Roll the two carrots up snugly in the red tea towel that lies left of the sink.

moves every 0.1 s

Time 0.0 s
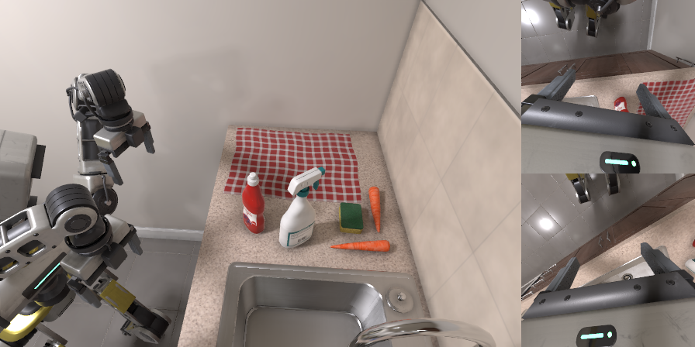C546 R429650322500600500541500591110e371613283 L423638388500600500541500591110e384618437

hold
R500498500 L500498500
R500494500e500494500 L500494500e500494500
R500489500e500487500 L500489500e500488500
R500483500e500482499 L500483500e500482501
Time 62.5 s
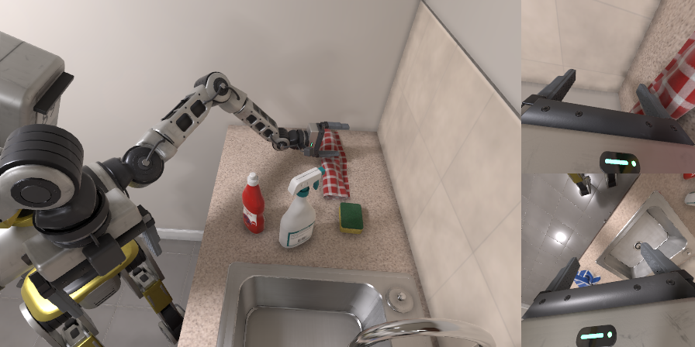C546 R451605299500600500568500573110e384567280 L571675459599510510490599499110e467618445

L506525501500501500500
L518519499
L530508498
L536508496
L538508494
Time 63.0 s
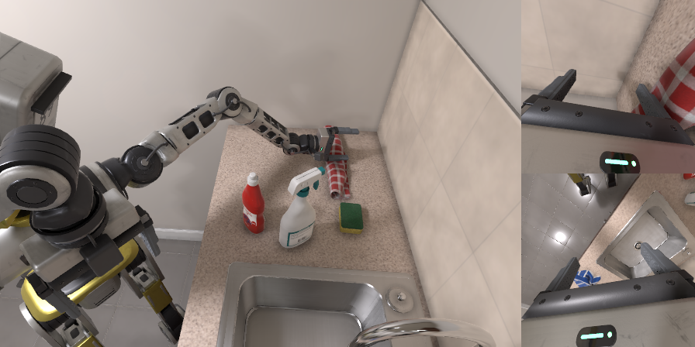C546 R451604299500600500568500573110e383567280 L583681459599510509490600500108e476628440

L537507494
L537507494
L532506495
L526505495499500500500
L523505496
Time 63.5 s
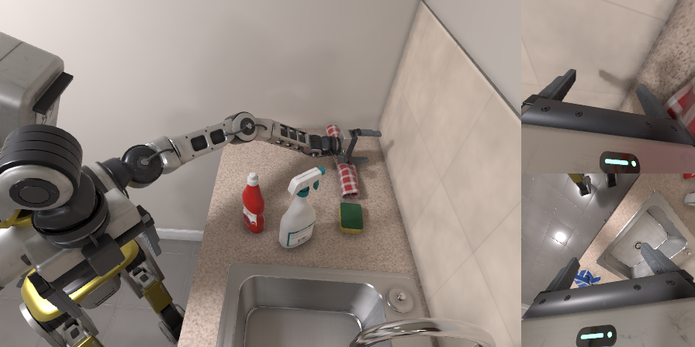C546 R451604299500600500568500573110e384567280 L600682457599511509489599499109e487642429

L517504497
L508503496
hold
L501502499
hold
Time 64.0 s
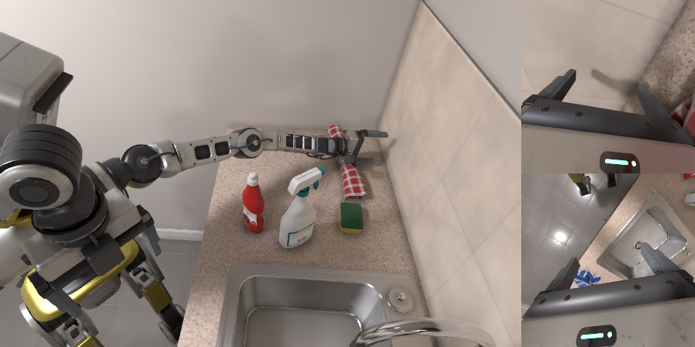C546 R451604299500600500568500573110e384567280 L604682457599512509488599499109e490648423

hold
hold
L500501500
L497493500
L493482500
L486474502
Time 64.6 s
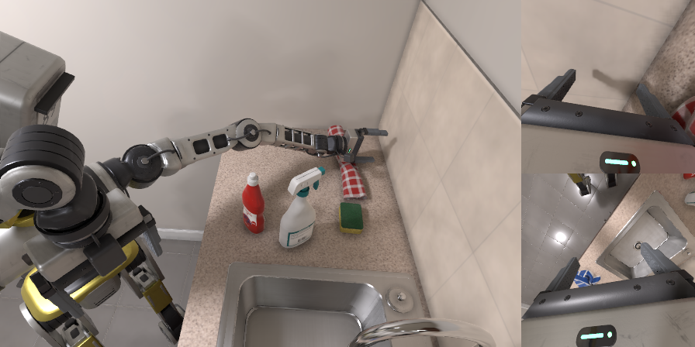C546 R451605299500600500568500573110e384567280 L603679457599511509489599499110e487642428

L476471502500500498500
L468472502
L463474502500500499500
L459477502500499499500e461470525
L456480502501499499500e460473521
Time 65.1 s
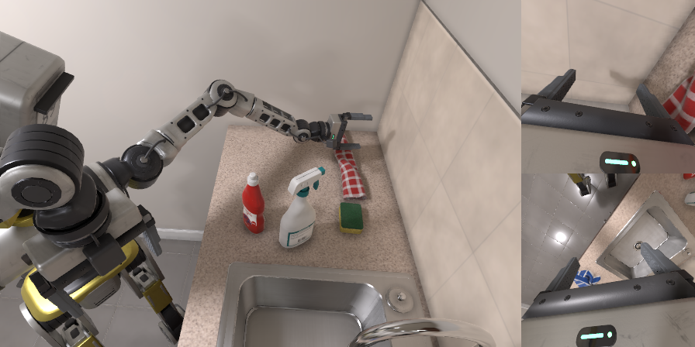C546 R451605299500600500568500573110e384567280 L585664458599509510491600498110e469623445

L456483503501500499500
L460487503500500499500
L467490502500500499500
L481495501
hold
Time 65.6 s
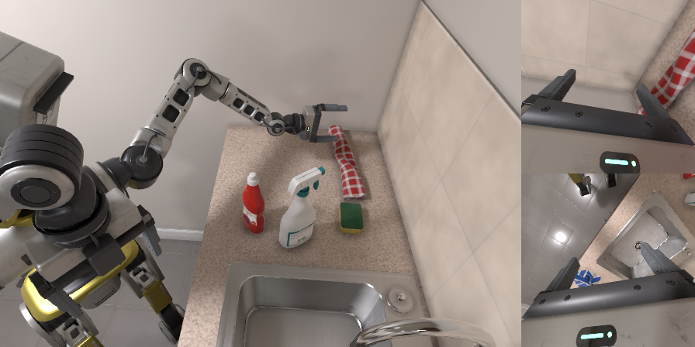C546 R451605299500600500568500573110e384567280 L566657459599507511493600499110e453612450

hold
hold
hold
hold
hold
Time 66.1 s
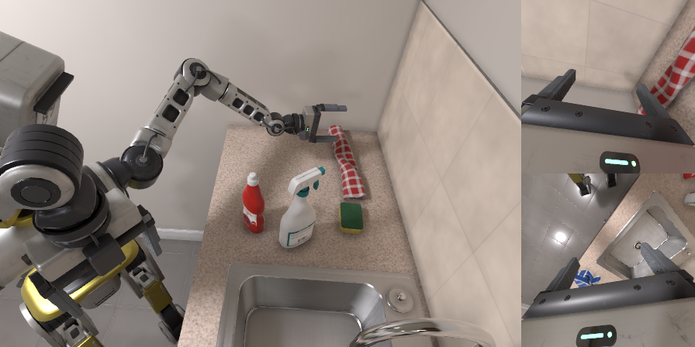C546 R451605299500600500568500573110e384567280 L566658459599507511493600499110e453612450

hold
hold
hold
hold
